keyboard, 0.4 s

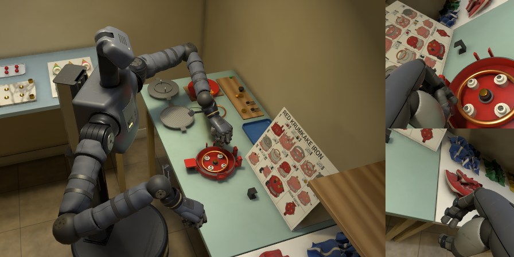R 37 1110 789, 0 100 0, 100 0 -1, 15, tips 15 32 125, 24 62 125, 7 62 125, -10 40 66, -22 39 59. L 172 1217 1274, 11 96 -25, -64 26 72, 0, tips 21 -44 81, 17 -48 124, 6 -43 74, -10 -40 66, -22 -39 60. Base. Camera 1295, 2 66 75, 100 -4 0

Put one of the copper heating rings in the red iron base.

L> d5 f18 k3 l2
